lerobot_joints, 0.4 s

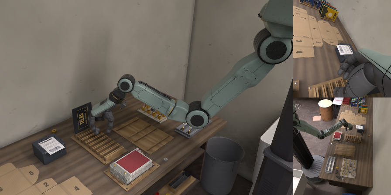R joints -44 29 87 8 -82 -10, 516 495 159, -5 -2 -100, 56 83 -4, 32, tips 19 30 149, 30 82 150, 8 80 150, -13 48 80. Torso joints 756. Base. Camera -426 928 899, 71 -51 -48, -57 -82 3
{"j1.pos": -44.4, "j2.pos": 28.9, "j3.pos": 87.1, "j4.pos": 8.0, "j5.pos": -82.4, "j6.pos": -9.6, "grip.pos": 28, "thumb_x.pos": 19.1, "thumb_y.pos": 30.3, "thumb_z.pos": 148.7, "index_x.pos": 30.3, "index_y.pos": 82.4, "index_z.pos": 150.1, "middle_x.pos": 8.0, "middle_y.pos": 80.5, "middle_z.pos": 149.8, "ring_x.pos": -13.2, "ring_y.pos": 48.3, "ring_z.pos": 79.6, "t1.pos": 756.4, "forward.pos": 0.0, "left.pos": 0.0, "turn_left.pos": 0.0}

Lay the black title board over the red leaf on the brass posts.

{"j1.pos": -42.4, "j2.pos": 34.3, "j3.pos": 80.9, "j4.pos": 3.0, "j5.pos": -80.0, "j6.pos": 0.1, "grip.pos": 8, "thumb_x.pos": 19.2, "thumb_y.pos": 42.2, "thumb_z.pos": 148.7, "index_x.pos": 30.3, "index_y.pos": 71.4, "index_z.pos": 150.1, "middle_x.pos": 8.0, "middle_y.pos": 69.6, "middle_z.pos": 149.9, "ring_x.pos": -13.2, "ring_y.pos": 48.4, "ring_z.pos": 79.0, "t1.pos": 756.4, "forward.pos": 0.0, "left.pos": 0.0, "turn_left.pos": 0.0}
